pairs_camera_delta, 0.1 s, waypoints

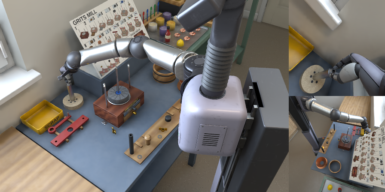R -361 -67 1369, 1 72 69, -68 -50 53, 3, tips 13 28 104, 13 51 105, 5 37 54, -8 35 48. Base. Camera 1795, -1 -73 -69

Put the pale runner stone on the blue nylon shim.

position x=+0 y=-19 z=-19 rotation rx=-0.6 ry=+0.0 rz=+0.7 grip=-3 thumb thumb_x=+5 thumb_y=+34 thumb_z=-19 index index_x=+7 index_y=-32 index_z=-19 middle middle_x=+0 middle_y=+0 middle_z=-1 ring ring_x=+0 ring_y=+0 ring_z=+0 | base forward=+0 left=+0 turn_left=+0.0
